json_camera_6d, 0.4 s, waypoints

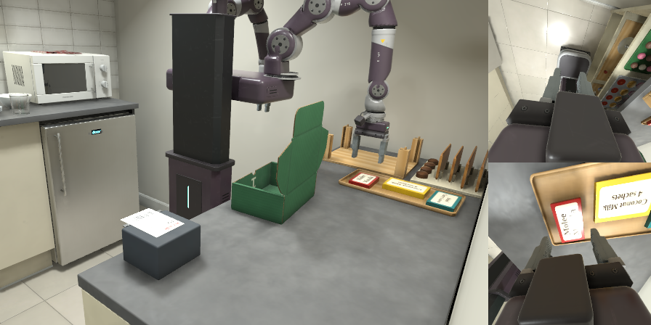R 416 -20 1224, -5 95 31, 80 22 -56, 78. L 93 -262 1775, -7 96 28, 82 21 -53, 34. Base. Camera 443, 5 -95 -31
{"right": {"position": [0.416, -0.020, 1.224], "rotation": [0.598, -0.221, 0.770, 0.800, 0.220, -0.558], "gripper": 0.078}, "left": {"position": [0.093, -0.262, 1.775], "rotation": [0.572, -0.198, 0.796, 0.817, 0.215, -0.535], "gripper": 0.034}, "base": [0.000, 0.000, 0.000]}

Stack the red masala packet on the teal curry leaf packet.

{"right": {"position": [0.412, 0.055, 1.250], "rotation": [0.599, -0.221, 0.770, 0.800, 0.220, -0.559], "gripper": 0.081}, "left": {"position": [0.093, -0.262, 1.775], "rotation": [0.572, -0.198, 0.796, 0.817, 0.214, -0.535], "gripper": 0.034}, "base": [0.000, 0.000, 0.000]}
